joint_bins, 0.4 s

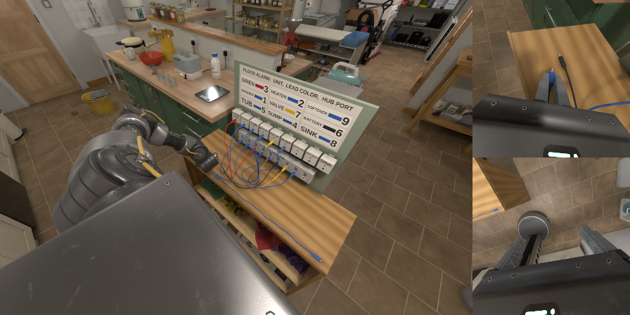R joints -20 134 30 127 -64 33 155, 392 -382 442, 0 0 -100, 0 -100 0, 110. L joints 38 69 -84 91 -23 -65 -27, 421 661 39, 33 69 -64, 90 -43 0, 11. Torso joints 869. Base. Head 48 47. Camera 105 60 745, 46 51 -73, 74 -67 0

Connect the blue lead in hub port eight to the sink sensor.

127 129 128 127 128 128 128 255 150 157 89 198 211 118 46 0 128 128 128 128 128 128
